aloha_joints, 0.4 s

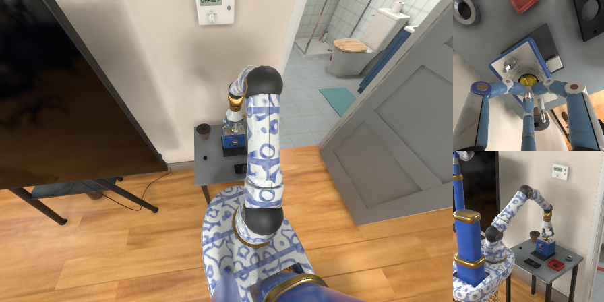R joints 18 42 7 90 -6 49 -117, 564 -122 814, 0 0 -100, -30 95 0, 14, tips 0 -15 131, 13 7 131, -13 7 131. Torso joints 464. Base. Camera 7 127 1476, 53 -19 -83, -34 -94 0
[0.320, 0.729, 0.119, 1.568, -0.104, 0.847, -2.040, 0.10, 0.000, -0.015, 0.131, 0.013, 0.007, 0.131, -0.013, 0.007, 0.131, 0.464, 0.000, 0.000, 0.000]

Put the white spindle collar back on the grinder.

[0.320, 0.730, 0.119, 1.568, -0.104, 0.846, -2.040, 0.14, 0.000, -0.019, 0.131, 0.015, 0.008, 0.131, -0.016, 0.009, 0.132, 0.464, 0.000, 0.000, 0.000]
